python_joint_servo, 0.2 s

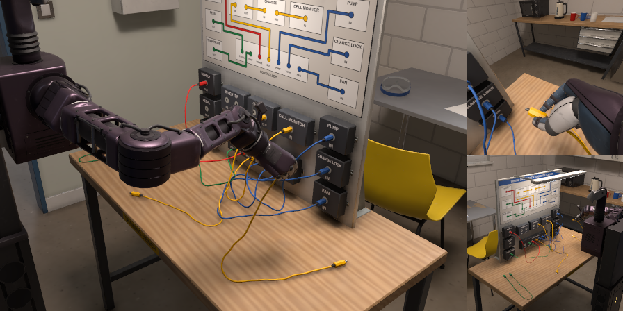R joints 50 89 -55 112 48 -61 130, 489 -439 1050, 60 29 -75, 22 -96 -20, 4, tips 16 27 104, 13 49 105, 6 37 52, -8 36 47, -18 35 43. Torso joints 714. Base. Camera -195 -1119 1568, 54 71 -45, 80 -61 0
arm.servo_j([0.869, 1.551, -0.961, 1.961, 0.835, -1.073, 2.265])
arm.gripper.move(0.004)
arm.move_thumb(0.016, 0.027, 0.104)
arm.move_index(0.013, 0.049, 0.105)
arm.move_middle(0.006, 0.037, 0.052)
arm.move_ring(-0.008, 0.036, 0.047)
arm.move_little(-0.018, 0.035, 0.043)
torso.move(0.714)
base.move(0.000, 0.000, 0.000)

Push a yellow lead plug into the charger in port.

arm.servo_j([0.872, 1.548, -0.958, 1.974, 0.829, -1.089, 2.273])
arm.gripper.move(0.000)
arm.move_thumb(0.015, 0.036, 0.101)
arm.move_index(0.015, 0.039, 0.102)
arm.move_middle(0.006, 0.038, 0.052)
arm.move_ring(-0.009, 0.035, 0.047)
arm.move_little(-0.018, 0.034, 0.044)
base.move(-0.004, 0.021, 0.000)
